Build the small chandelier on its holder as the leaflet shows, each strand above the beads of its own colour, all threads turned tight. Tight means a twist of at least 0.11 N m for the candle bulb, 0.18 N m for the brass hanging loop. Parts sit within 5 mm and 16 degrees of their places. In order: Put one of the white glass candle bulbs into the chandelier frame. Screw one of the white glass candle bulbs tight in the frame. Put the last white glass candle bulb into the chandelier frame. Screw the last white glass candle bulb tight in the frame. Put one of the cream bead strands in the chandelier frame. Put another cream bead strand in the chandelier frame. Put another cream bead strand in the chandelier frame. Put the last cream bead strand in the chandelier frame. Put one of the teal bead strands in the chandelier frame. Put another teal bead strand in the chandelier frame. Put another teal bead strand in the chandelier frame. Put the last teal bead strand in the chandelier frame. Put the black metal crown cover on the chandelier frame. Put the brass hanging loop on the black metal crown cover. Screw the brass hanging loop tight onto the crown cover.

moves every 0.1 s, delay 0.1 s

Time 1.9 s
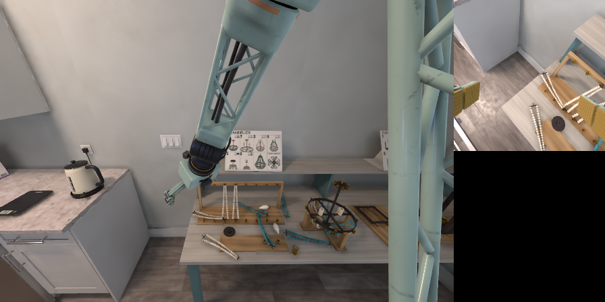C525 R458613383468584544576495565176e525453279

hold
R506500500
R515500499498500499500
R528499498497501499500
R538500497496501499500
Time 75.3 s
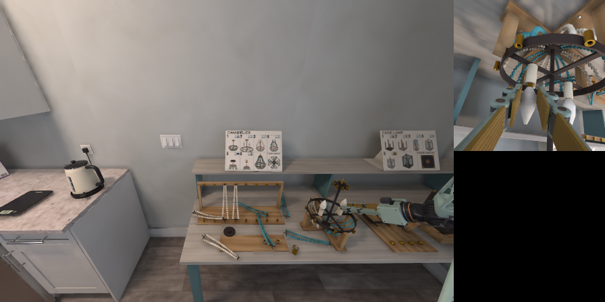C525 R680673419459558570414501449031e662525321

R500500500
hold
hold
hold
hold
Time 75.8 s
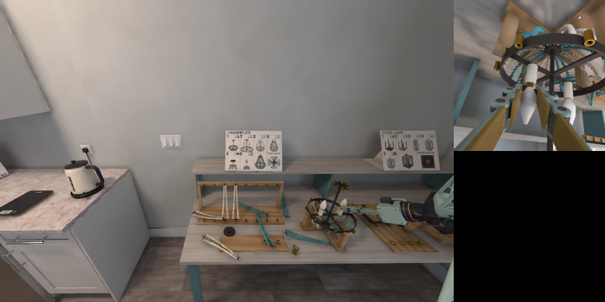C525 R680673419459559569414501449031e662524321

hold
R500501499500500500511
hold
hold
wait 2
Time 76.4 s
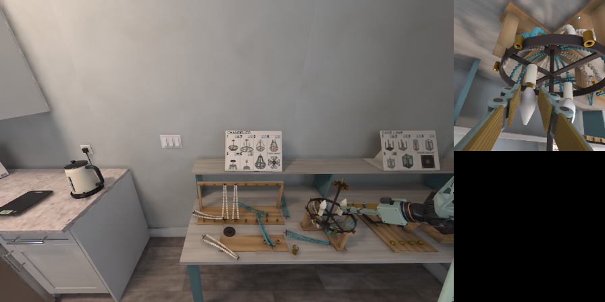C525 R680673418459559570414501449042e662525321

hold
R502496497
R507490489
R508483487498500501500
R503478494493500503500
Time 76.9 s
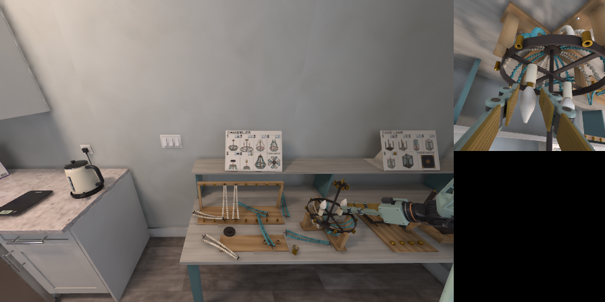C525 R681671416459559570414501449042e662523319

R496477505488500504500
R493476512484500504500
R493479516482501504500
R495481519481501502500
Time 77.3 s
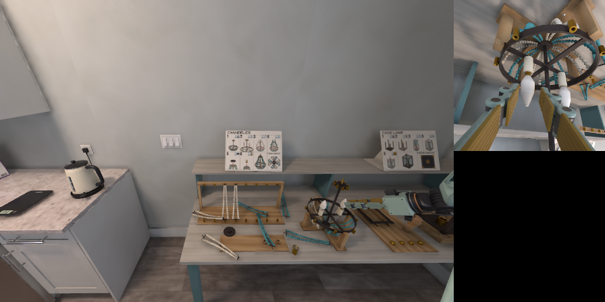C525 R681662417456566561414489450042e657516319

R496485520480502500500
R499489521480503499500
R499495522480503497500
R501502523479503495500
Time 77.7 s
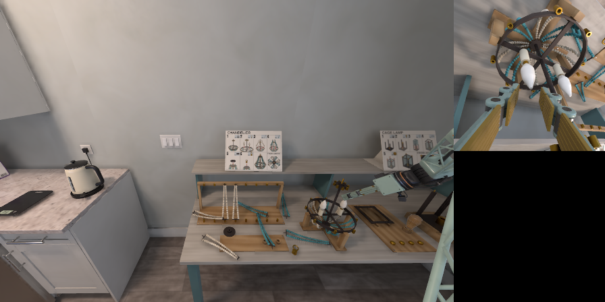C525 R680656424456579542413475458042e648514327

R501506524478504493500
R502511526477505491500
R501514525477505488500
R499516522478505486500
